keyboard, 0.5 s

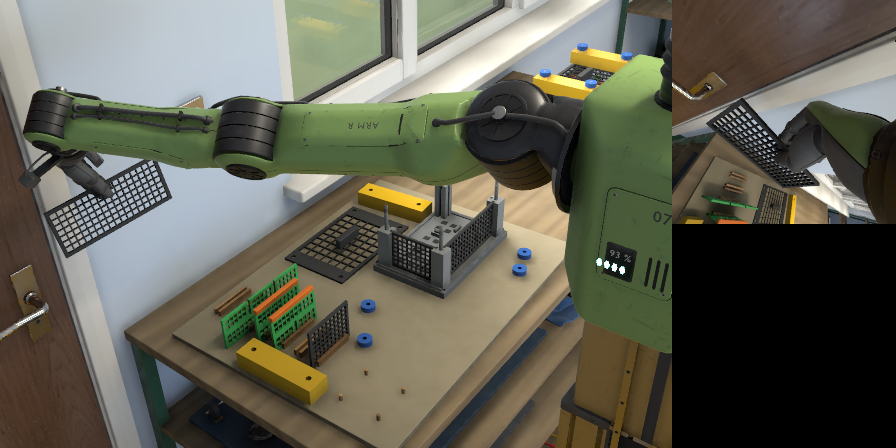R -414 649 1113, 39 88 27, -65 5 76, 0, tips 15 38 124, 24 53 125, 7 54 125, -10 43 56. Base. Camera 1037, -3 55 83, 100 6 0

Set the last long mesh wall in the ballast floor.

> d50 r73 w74 k8 e1 l2 x1
